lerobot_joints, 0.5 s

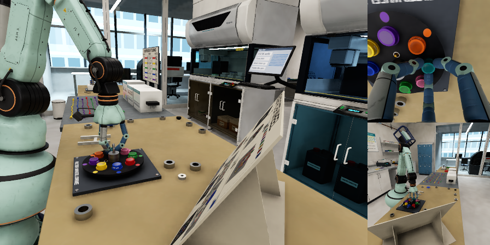R joints 52 0 140 14 35 -105, 165 -228 46, 0 0 -100, 74 67 0, 19, tips 0 -18 146, 15 8 146, -15 9 146. Torso joints 232. Base. Camera -86 -878 328, 63 73 -27, 76 -65 4
{"j1.pos": 51.8, "j2.pos": 0.0, "j3.pos": 140.0, "j4.pos": 13.6, "j5.pos": 34.6, "j6.pos": -104.9, "grip.pos": 14, "thumb_x.pos": 0.0, "thumb_y.pos": -18.2, "thumb_z.pos": 146.1, "index_x.pos": 14.8, "index_y.pos": 8.5, "index_z.pos": 145.9, "middle_x.pos": -15.3, "middle_y.pos": 8.6, "middle_z.pos": 145.7, "t1.pos": 232.1, "forward.pos": 0.0, "left.pos": 0.0, "turn_left.pos": 0.0}

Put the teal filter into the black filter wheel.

{"j1.pos": 51.8, "j2.pos": -0.1, "j3.pos": 140.0, "j4.pos": 13.6, "j5.pos": 34.6, "j6.pos": -104.9, "grip.pos": 20, "thumb_x.pos": 0.0, "thumb_y.pos": -22.7, "thumb_z.pos": 146.3, "index_x.pos": 19.6, "index_y.pos": 11.4, "index_z.pos": 146.1, "middle_x.pos": -20.1, "middle_y.pos": 11.5, "middle_z.pos": 145.9, "t1.pos": 232.1, "forward.pos": 0.0, "left.pos": 0.0, "turn_left.pos": 0.0}
